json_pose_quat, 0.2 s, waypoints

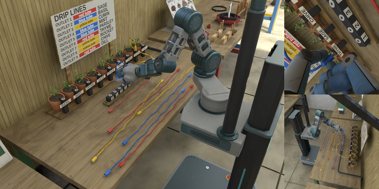R 570 109 156, 87 2 -48, -7 99 -8, 4, tips 0 -24 162, -17 0 123, 0 -1 145, 23 0 94. Base. Camera -228 1054 916, 46 -68 -58, -83 -55 -1
{"arm": {"position": [0.570, 0.109, 0.156], "rotation": [0.507, -0.048, 0.860, -0.017], "gripper": 0.004, "thumb": [0.000, -0.024, 0.162], "index": [-0.017, 0.000, 0.123], "middle": [0.000, -0.001, 0.145], "ring": [0.023, 0.000, 0.094]}, "base": [0.000, 0.000, 0.000]}

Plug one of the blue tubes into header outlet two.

{"arm": {"gripper": 0.000, "thumb": [0.000, -0.017, 0.159], "index": [-0.024, 0.000, 0.113], "middle": [0.000, -0.007, 0.142], "ring": [0.024, 0.000, 0.098]}}
